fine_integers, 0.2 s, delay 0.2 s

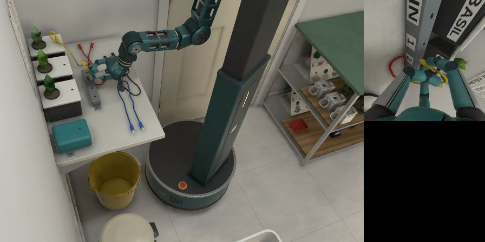R 333 386 55, 65 56 -51, 44 27 85, 18, tips 0 27 115, 12 7 152, -10 6 149. Base. Camera -451 998 1060, 30 -54 -79, -78 -61 12
33348,38580,5458,11167,21818,12871,1796,0,2658,11464,1170,676,15160,-1017,587,14880,0,0,0

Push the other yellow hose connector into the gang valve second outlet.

33473,38596,4975,11179,21852,12820,277,0,2648,11470,-612,-314,13992,709,-370,13620,-7,0,-5
